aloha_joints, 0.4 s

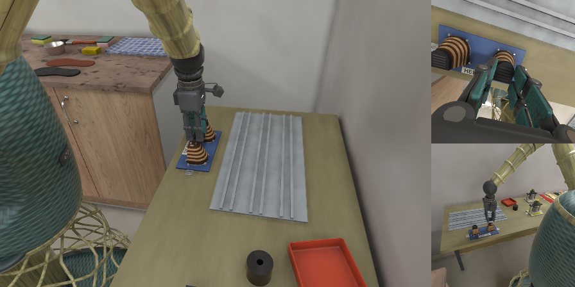R joints 139 5 51 119 -50 -47 98, 526 118 109, 2 0 -100, -30 -95 0, 30. Torso joints 528. Base. Camera 535 -573 591, 5 79 -61, 99 -10 -4
[2.427, 0.088, 0.897, 2.080, -0.878, -0.827, 1.709, 0.27, 0.528, 0.000, 0.000, 0.000]

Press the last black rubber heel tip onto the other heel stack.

[2.426, 0.088, 0.899, 2.082, -0.877, -0.824, 1.703, 0.20, 0.528, 0.000, 0.000, 0.000]
